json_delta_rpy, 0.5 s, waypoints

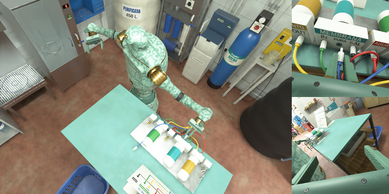R 331 -286 217, 33 89 -31, 86 -41 -29, 110. L 85 666 54, 78 17 -61, 21 -98 0, 14. Base. Camera 636 741 1186, -36 -38 -85, -82 56 9

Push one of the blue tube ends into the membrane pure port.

{"right": {"position": {"x": 0.0, "y": -0.1, "z": -0.1}}, "left": {"position": {"x": 1.9, "y": 6.1, "z": -13.3}, "rotation": {"roll": 0.0, "pitch": 0.0, "yaw": 1.5}, "grip": 0.00}}
